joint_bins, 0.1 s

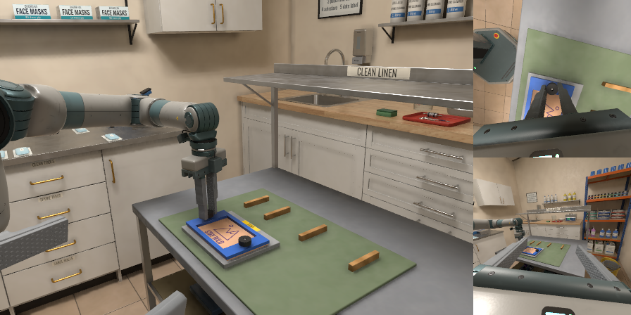R joints -5 41 42 142 -71 65 -8, 419 -284 310, 58 81 -7, 79 -58 -21, 128. L joints 67 64 -71 123 -99 94 -163, 485 350 52, 0 0 -100, 63 78 0, 28. Torso joints 693. Base. Camera 514 -543 479, 6 95 -30, 100 -7 -4

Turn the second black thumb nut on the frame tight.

128 128 128 128 128 128 128 255 128 128 128 128 128 128 163 83 128 128 128 128
